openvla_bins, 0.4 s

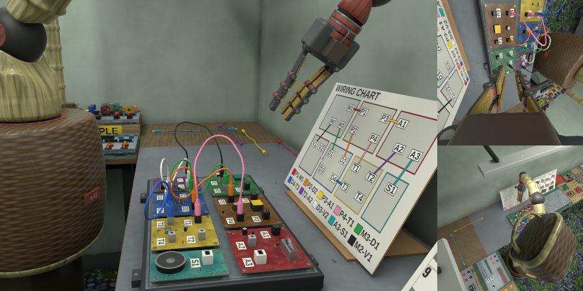R 135 -85 751, -53 75 40, -84 -43 -32, 21. Base. Camera 1160, 1 -97 -26

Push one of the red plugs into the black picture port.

156 135 203 54 125 103 41 128 128 128
